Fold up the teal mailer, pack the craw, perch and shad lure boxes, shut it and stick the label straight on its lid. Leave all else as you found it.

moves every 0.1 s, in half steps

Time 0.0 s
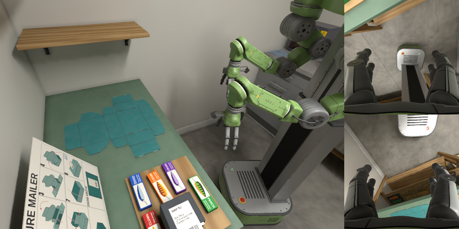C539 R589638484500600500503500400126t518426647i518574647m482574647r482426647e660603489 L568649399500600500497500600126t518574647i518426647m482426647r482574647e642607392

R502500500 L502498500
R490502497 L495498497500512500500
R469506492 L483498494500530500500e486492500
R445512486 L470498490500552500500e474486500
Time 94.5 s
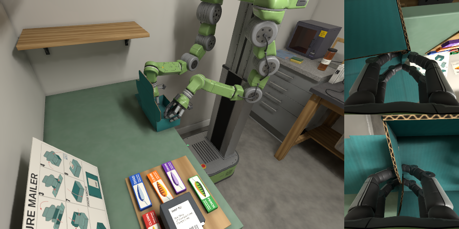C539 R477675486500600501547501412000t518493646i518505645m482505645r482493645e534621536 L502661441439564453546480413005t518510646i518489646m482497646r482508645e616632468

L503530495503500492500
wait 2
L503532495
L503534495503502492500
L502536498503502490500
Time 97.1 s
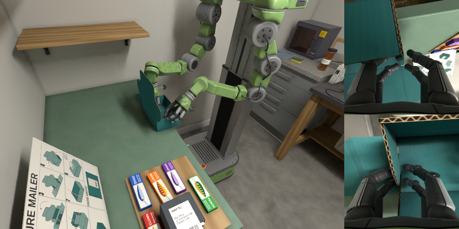C539 R478675487501600501544501410017t518483646i518516645m482516645r482484645e535622537 L503661441433562458539481410026t519520646i518479647m482484646r482518646e621632469

Rt501485500i500511501r500481500 Lt500505500i500496500
Rt501488500m500511501r500486501
Rr500491501 Lr500502500
Rt500501500i500498499m500501500r500497500
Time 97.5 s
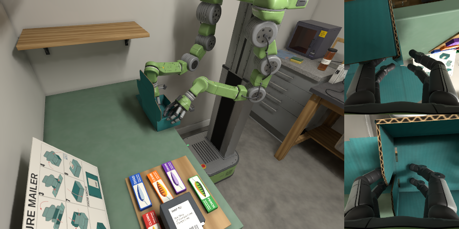C539 R478675487501600501544501410038t519469646i518524646m482526646r482470646e535622537 L503661441433562458539481410030t519523646i518477647m482477646r482523646e621632469

Rt500515497i500483494m500482495r500517496
Rt500525492i500469486m500467487r500533488
Rt500527489i500467483m500463482r500538483
R502496502t500516493i500482491m500480490r500524489 Lt500501500i500499500m500499500r500501500
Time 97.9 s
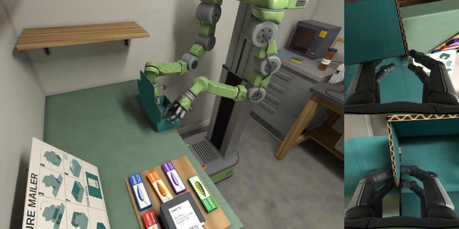C539 R478676487501600502544501410000t519489641i518502638m482505639r482491640e535622537 L503661441433562458539481410030t519523646i518477647m482477646r482523646e621632469

R503484504t500506498i500496498m500493497r500510496 L500498500507498495500
R501470506t500493503i500512505m500509504r500494503 L500498498517496490500
R501458508498500500500t500484505i500524508m500521507r500482506 L497500494524494482500
R502450512t500488505i500520508m500517507r500485507 L495500495529492478500t500503500i500497500m500496500r500503500
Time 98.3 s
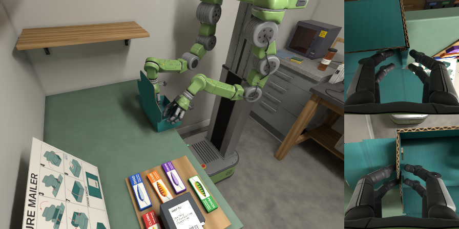C539 R478669488501600501544500410024t519478645i518518645m482518645r482481645e535620538 L502661440441573466541490409032t519524646i518476647m482476646r482524646e616632470

R505444520497502505500t500489503i500516504m500516504r500485504 L493502495533492473500t500506500i500494500m500494500r500506500
R508440527495504507500t500490501i500513501m500514501r500487501 L493504497534494469500e414502490
R511444537493508511500t500486500i500515500m500516500r500485500 L496510501529496464500
R514452544494512513500t500500499i500501500m500501500r500500499 L497516505523498460500
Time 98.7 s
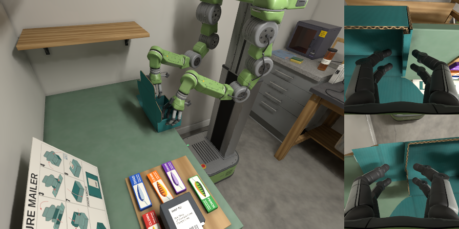C539 R480656495494600496540499408055t519464647i518535647m482535647r482465647e539619542 L501664440463591482544501410043t519530646i518470647m482471646r482530646e598632468

R519466552494516513500t500499500i500501500m500501500r500499500 L497520507518500459500m500499500
R524478557493520511500t500495500i500505500m500505500r500495500 L497522507518500459500
R527494559493522509500t500487500i500513500m500513500r500487500 L497524505517500463500
R526506557493524505500t500484500i500517500m500516500r500483500 L495526505516500467500
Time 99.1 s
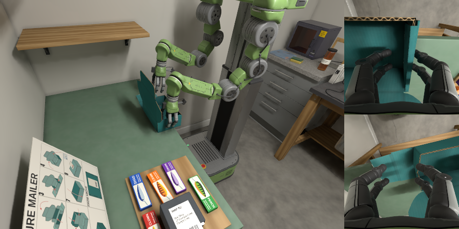C539 R484653507485598492526496403069t519457647i518542647m482542647r482458647e550621552 L501670442490599495544500410044t519530646i518470647m482470646r482530646e581627464

R525510549494522503500t500483500i500518500m500518500r500482500 L497530507511500476500
R522508541496518503500t500483499i500518499m500518499r500482499 L499532506506500485500
R517506534498514502500t500485500i500518499m500518499r500482499 L501534504503500493500
R514504524498512500500t500483499i500518499m500518499r500482499 L500530500
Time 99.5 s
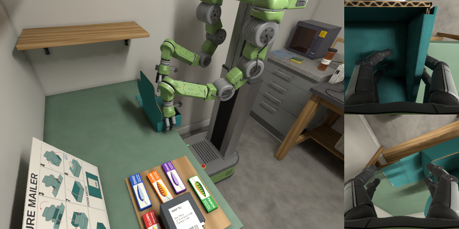C539 R488654515482598491513493401114t519435647i518565647m482565647r482435647e559624558 L500676443500600500544500410043t519530646i518471646m482471646r482531646e574625462

R508502513t500486499i500517497m500518497r500482497 L504524499
Rt500486496i500515495m500515495r500485495
Rt500491496 Li500498502m500498502
Rt500492496i500505497 Li500499502m500499501
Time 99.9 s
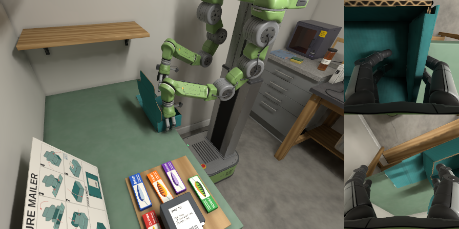C539 R489655516482598491511492401126t519419643i518582642m482582642r482418642e560624559 L500676443499600501544502410043t519530646i518471645m482471645r482531646e574625461

Lt500496499i500504500m500505500r500493499
R500500498t500500499 Lt500492499i500510499m500510499r500488498
Lt500491498i500512498m500512498r500486497
hold
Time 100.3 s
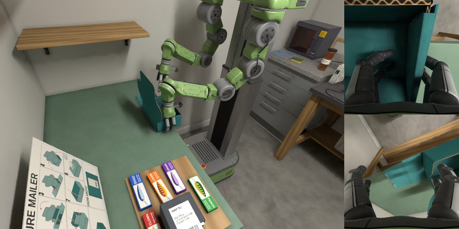C539 R489655516482598491511493401126t519417641i518583641m482583642r482417642e560624559 L500676442499600501544501410035t519528646i518477644m482477644r482528646e574626461

Lt500494499i500506500m500506500r500490498
R498502498 Lt500497500i500500502m500500502r500494500
R498502498 Lt500499500i500497502m500497502r500496500
Li500495502m500496502r500498500
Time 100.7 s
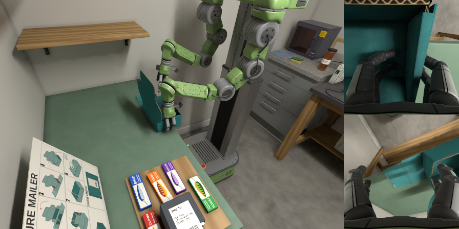C539 R489655516482598491511493401126t519418641i518583641m482583642r482417642e560624559 L500676442499600500544501410032t519527646i518479643m482480644r482528646e574626461

Lt499500500i500494503m500494502r500499500
hold
R503504510500504500500t500494496i500505496m500505496r500495496 Lt500501500i500493503m500493503r500500501
R514514528498510500500t500493495i500507495m500507495r500493495 L503520504
R523524551498516498500t500496498i500504497m500504497r500496497 L503522504500500498500i500492503r500501500
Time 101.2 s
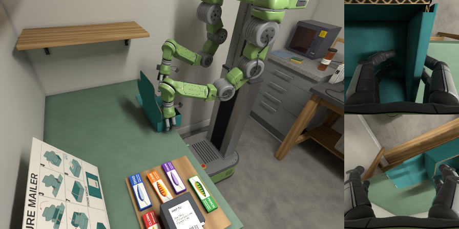C539 R490656519481598491508492401126t519413638i518587639m482587639r482414639e563625560 L500676442499600500544500410033t518528646i518479643m482480644r482528646e574626461

R532536570497520494500t500494495i500507495m500507495r500493495 Lm500492503
R527534561497518494500t500489491i500512492m500512492r500488492
R512518529497510496500t500489491i500512492m500512492r500488492
Ri500508495e502510500 L502524502e505504503
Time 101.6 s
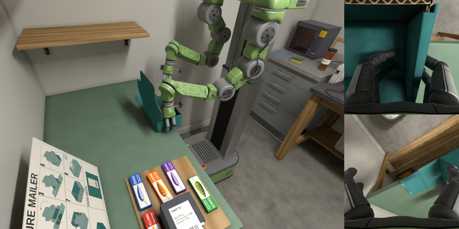C539 R496662530483598490496489401126t519402630i518598632m482598632r482402631e573625563 L500676442499600500544501410033t518529646i518480643m482480643r482529646e574625461

R498516512497504496500t500498498r500497498e496508499 Le502508502
R498502498500500500500t500499499i500503498m500502499r500497498 L498502498500500500500
hold
Rm500501499 Lt500501500m500493502
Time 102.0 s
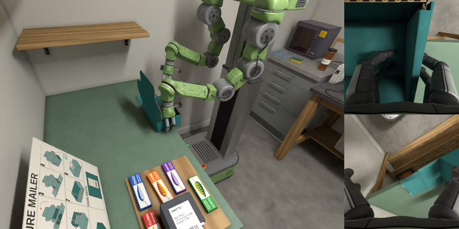C539 R495662530483598490496489401126t519400627i518602629m482602629r482398629e573627563 L500676442499600501544501410037t518529646i518476645m482476645r482529646e574626461

hold
hold
Lt500501501i500495502m500495502r500501501
Li500494502m500494502
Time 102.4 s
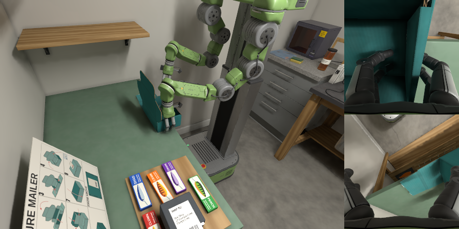C539 R495662530483598490496489401126t519399627i518602628m482602628r482398629e573627563 L500676442499600501544501410039t518530646i518475645m482475645r482529646e574626461

Re496510499 Li500493502m500493502e502500502
Li500493502m500492502
Li500492502
Li500491502m500491502
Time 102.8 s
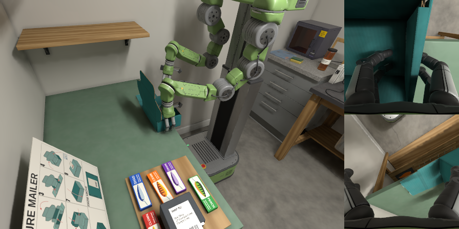C539 R495662530483598490496489401126t519399627i518602628m482602628r482398629e573628563 L500676442499600501544501410042t518530647i518472646m482472646r482530647e574625461

hold
Lm500494501
hold
hold
Lm500498501
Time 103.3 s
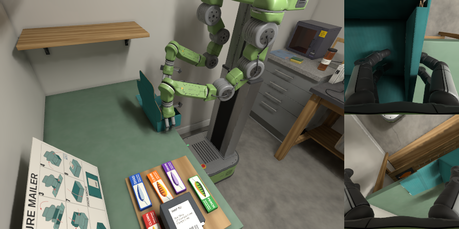C539 R495662530483598490496489401126t519399627i518602628m482602628r482398629e573628563 L499675442499600501544502410046t518530647i518468647m482467647r482530647e574625461

hold
Li500498502m500499501
R501500504499500496500 L504510501m500500501
R502506512498500488500 L504516501
R503514522495502480500 L506522501i500498501m500501500
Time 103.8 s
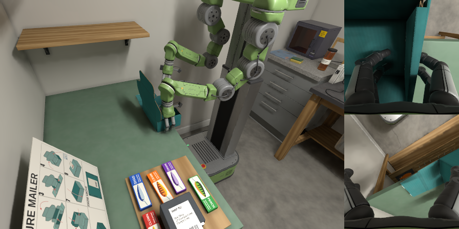C539 R496663531488599489495489401126t519399627i518602628m482602628r482398629e572627562 L499675442498600501544502410046t518530647i518469647m482468647r482530647e574625461

R503520532494502473500 L506528501i500498501
R500532540494504469500 L508532501i500498501
R493552551492506473500 L508536499
R486576557493508481500 L510538499m500500501
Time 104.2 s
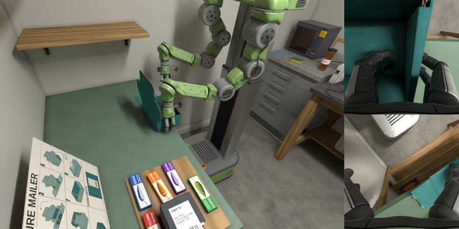C539 R496670541508598483490484402126t519399627i518602628m482602628r482398629e566626558 L499676442497600502543503410044t519530647i518470645m482469646r482530647e574625461

R485594551495510491500 Li500497503
R483598537496510501500
R484588512497508508500
R481570495496506513500
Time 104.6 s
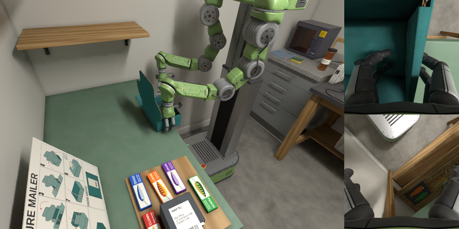C539 R493690549509597478483480404126t519399627i518602628m482602628r482398629e564632557 L499676443497600502543503410044t519530647i518470645m482469646r482530647e574625461

R473544482494506515500 Lt500499500i500497504
R468518476492506515500
R466494477490504516500 Lm500501502
R473474482492502513500
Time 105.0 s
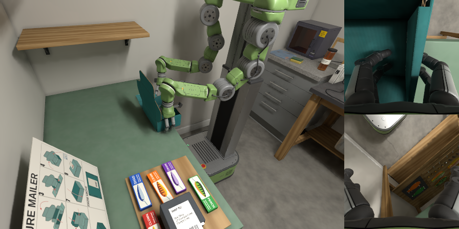C539 R487695545498596471482471406126t519399627i518602628m482602628r482398629e565634557 L499676443497600503543504410044t519530647i518470646m482470646r482530647e574625461

R484456486493500509500
R490442487493498507500 Li500496504r500500499
R492434485495492505500
R491432481497486505500
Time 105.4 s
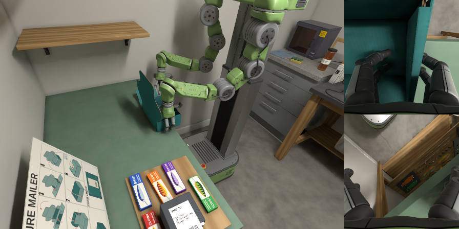C539 R485683543493594467486466407126t519399627i518602628m482602629r482398629e565632557 L499676443497600503543504410043t519530647i518471646m482470647r482530646e574625461

R489436477499480504500 Li500495504
R488438475503478504500 Lr500500501
R489440477509480505500
R490444475513482506500 Li500494504
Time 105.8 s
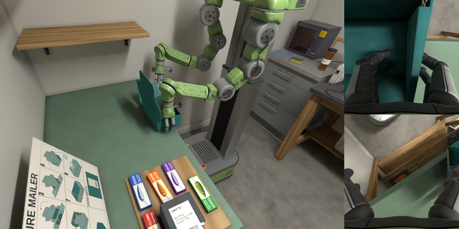C539 R483669539494595468501468405126t519399627i518602628m482601630r482398629e561630557 L499676443497600503543504410043t519530647i518471646m482470647r482530647e574625461

R494450473517484508500 Lm500499501
R495458468520484509500m500503498
R492468461520478511500m500503497
R487474453520468513500t500504503i500495503m500496502r500505503 Li500493504
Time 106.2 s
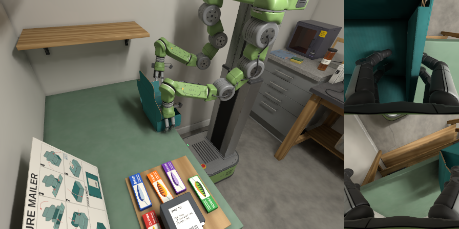C539 R482660533490598481517483403126t519399627i518602628m482602629r482398629e558627557 L499676443497600503543504410043t519530647i518471646m482470647r482530647e574625461

R479476452520460515500t500505504i500494504m500495503r500506504
R475478453520456515500t500509507i500490505m500494503r500506503
R471478456518454516500t500505504i500494503m500494503r500506503 Lt500501500
R469476456516454516500t500507506i500492505m500492505r500509505 Li500493504
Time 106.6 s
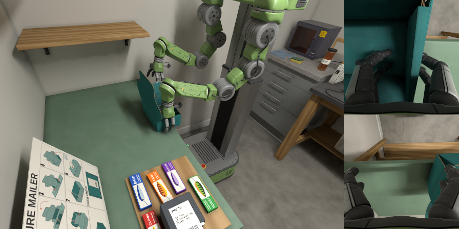C539 R477654524483598491548501412126t519407634i518592634m482593634r482406634e553625555 L499676443497600503543504410043t519530647i518471646m482470647r482530647e574625461

R472476460516458516500t500509507i500495504r500506504 Lr500500499
R477480463514466512500t500511508i500491507m500492506r500508506 Li500492504
R479486467509478507500t500511507i500489507m500490507r500510507
R483494468506492501500t500510506i500488507m500490506r500511507
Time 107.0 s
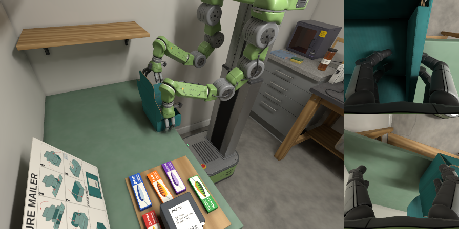C539 R472650516475597496568514428126t519419643i518583641m482582642r482416640e548623552 L499676443497600503543504410044t519530647i518470646m482470647r482530646e574625461

R486498470504502497500t500509504i500488506m500489505r500511507 Lr500500501
R488498471502506498500t500507502i500490503m500490502r500511504 Li500492504
R490500473497510496500t500505501i500491502m500492501r500511502
R490502473495512497500t500504500i500490500m500492500r500511500
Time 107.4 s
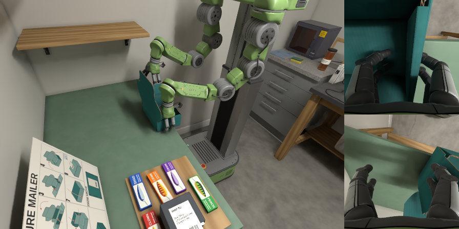C539 R470649511477597498566514426124t519430647i518570647m482567647r482430647e543621548 L499676442497600503543505410044t519530647i518470646m482470647r482530647e574625461

R494502475493514497500t500504500i500488500m500490500r500512500 Li500491504
R498504474492518497500t500506500i500488500r500512500
R501506478490520497500t500510500i500489500m500491500r500511500
R503504479488520500500t500510500i500493500m500494500r500512500
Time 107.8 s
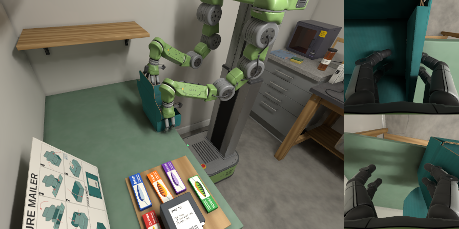C539 R470650506479598495556508418101t519438647i518555647m482556647r482445647e541622547 L499676442497600503543504410044t519530647i518470646m482469647r482530647e574625461

R507502479488518500500t500509500i500491500m500490500r500510500
R507500479490516497500t500508500i500492500m500489500
R507498477490514497500t500508500i500489500m500489500r500505500
R507498477490510497500t500509500i500489500m500489500r500508500
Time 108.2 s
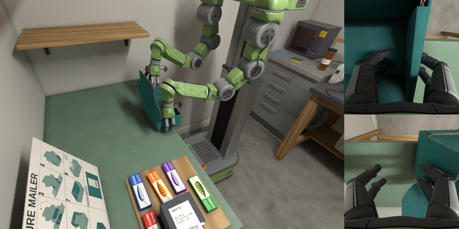C539 R473649502478597489545500411077t519450647i518543647m482543647r482455647e542624547 L499676442497600503543504410044t519530647i518470646m482469647r482530647e574625461

R509500477490510497500t500509500i500495500m500495500r500505500
R508504475483512496500t500509500i500495500m500495500r500508500 Lm500501501
R510506470473514498500t500508500i500496500m500495500r500505500 Lr500501499
R514512468467516499500t500511500i500495500m500495500r500508500 Li500491504
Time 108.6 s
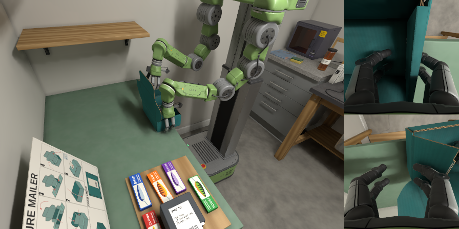C539 R475649496479595477537487408054t519461647i518531646m482536647r482463647e544627548 L499676442497600503543504410044t519530647i518470646m482470647r482530647e574625461

R516520467466518501500t500511500i500497500m500495500r500505500
R516524467468516501500t500506500i500498501m500494500r500505500 Li500490505r500500501
R512522470474514502500t500505499m500494499r500505500
R509518477482510501500r500505500
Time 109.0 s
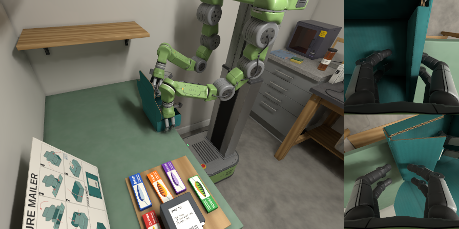C539 R478653490474587459526465410033t519471647i518520645m482529647r482469647e551633553 L499676443497600503543504410044t519530647i518471646m482470647r482531647e574625461

Ri500504501m500497499r500502499
R499508494t500506499i500497499m500492498r500507498 Li500489504
Rt500500501i500506501m500499500r500502500
Rt500499501i500508502
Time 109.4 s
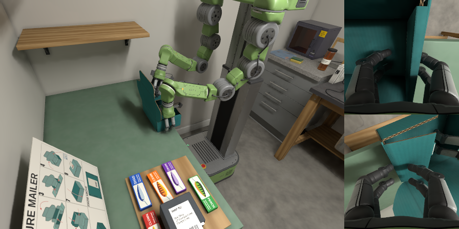C539 R479654488473586456524462411029t519476646i518521645m482523645r482475645e553633554 L499676442497600504543505410044t519530647i518470647m482470647r482530647e573625461

Ri500509502m500503501
Ri500508502m500502501
R497506496502500502500i500506502m500501501 Li500489504m500501500
R497514490509494507500
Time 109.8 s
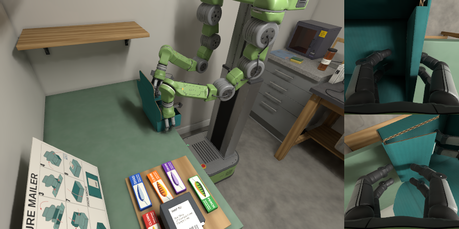C539 R479654489473586456525462411037t519474647i518527646m482527647r482474646e553633554 L499676442497600504543505410044t519530647i518470647m482470647r482530647e574625461

R496522484518486512500
R495528480528482512500
R495530480536484511500
R498528484538486509500i500501500 Lr500500499
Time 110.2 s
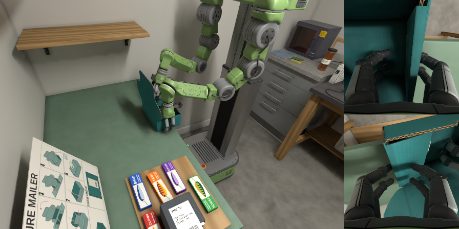C539 R479659486470590470538482409041t519473647i518530647m482527647r482474646e551633551 L499676442497600504543505410044t519530647i518470647m482469647r482530647e573625461

R496524486537490505500t500501500i500498500m500498500r500501501
R497524490533492501500t500506498i500492498m500493498r500506499 Lm500502500
R495522493526494498500t500508498i500489497m500490497r500509498 Li500489503
R495524495522498497500i500490497
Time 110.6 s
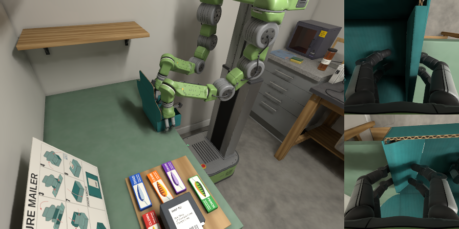C539 R479663485469595490544505410036t519475646i518527646m482521645r482475646e546630544 L499676442497600504543505410045t519530647i518470646m482469647r482530646e573625461

R495524495520498495500i500490498m500494499r500509498 Lr500500501
R497524494517498494500t500506498m500496499r500510497
R497524492516498496500t500507498i500494499m500496499r500511497 Lt500499500
R499518494510498497500t500507498i500495499m500496498r500513496
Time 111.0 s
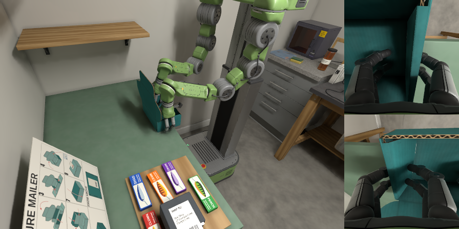C539 R478667485471596503545516412025t519478645i518520645m482514644r482477646e543629540 L499676442497600503543504410045t519530647i518470646m482469646r482530647e574625461

Rt500507498m500496498r500514496 Lm500503501
R499506496495500495500t500508498i500495499m500496499r500515496
R500502498487500492500t500508497i500494498m500495498r500516494
R498498500480498489500t500509497i500493498m500493497r500516494
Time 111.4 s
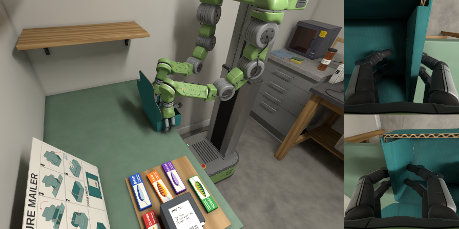C539 R478667486474597500545513412021t519480645i518518644m482513643r482479645e543629540 L499676442497600503543504410044t519530647i518470646m482470646r482530647e574625461

R496498501478498487500t500509497i500493498m500492497r500516494 Li500488505
R498496500478500487500t500509497i500493498m500491497r500516495
R498496500478500489500i500492497m500490496r500516494
R496496501482500490500t500509497i500491497m500487494r500516494 Lr500500499
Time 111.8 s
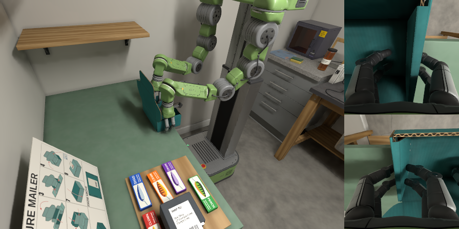C539 R478667486483597485547495412017t519483644i518516644m482513643r482483644e543630544 L499676442497600503543504410043t519530647i518470646m482470647r482530647e574625461

R498496500485502492500t500510496i500490496m500485493r500517493
R498496498t500510496i500489496m500484492r500517493 Lm500503500
R497496496496500499500t500511495i500488495m500482490r500518492
Rt500512495i500487495m500481490r500518492 Li500487504r500500501
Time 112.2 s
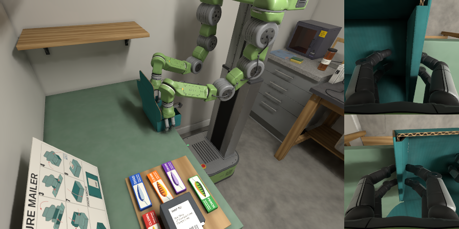C539 R477667487486597479546488412015t518483644i518515644m482512643r482484644e543630545 L499676442497600504543505410043t519530647i518470646m482470647r482530646e574625461

R499496496i500487494m500480489r500520491
Rt500513495i500486494m500479489r500521491
R498496498493500497500t500514494i500485493m500478488r500522490
R496494501487502494500t500515493i500484492m500477486r500523489
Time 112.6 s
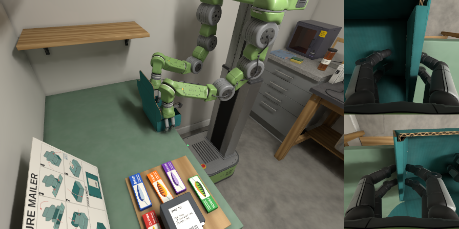C539 R477667487488596476546484413015t518484644i518514644m482512643r482485644e543631546 L499676442497600504543505410044t519530647i518470646m482469647r482530647e574625461

R496492503485502492500t500515493i500482492m500476486r500523489
R494492503485500494500t500516492i500481491m500474484r500524488 Li500487504
R494492501489500495500i500480491m500472483r500524488
R496492501t500516492i500480490m500471481r500524487
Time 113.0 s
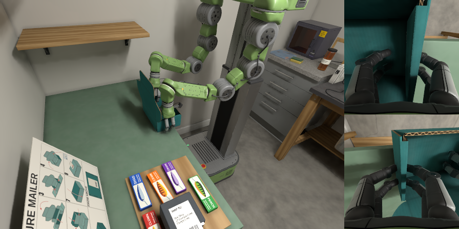C539 R477666487492595469545475414010t518485643i518511643m482511643r482487643e543631547 L499676442497600504543505410044t519530647i518470646m482469647r482530647e574625461

Rt500516492m500471481r500524487 Lm500504500
Ri500484492
R498494498502502502500t500513494i500490495m500478486r500520489
R499502496524502513500t500508497i500498499m500484490r500514494
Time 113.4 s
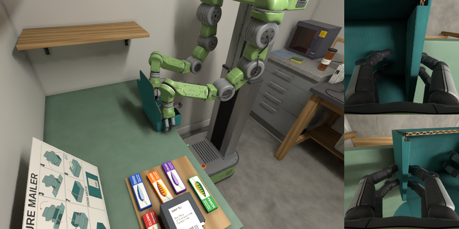C539 R477666488490595472545479413005t518487643i518508642m482509642r482489643e543631547 L499676442497600504543505410044t519530647i518470646m482469647r482530647e574625461

R503510493548500525500t500505498i500501500m500488493r500509496
R503508492539500521500t500502499m500495498r500504498
R501508496517502508500t500499500i500499500m500501501r500501500 Lm500505500
R500508498t500499500i500499500m500502501r500501499
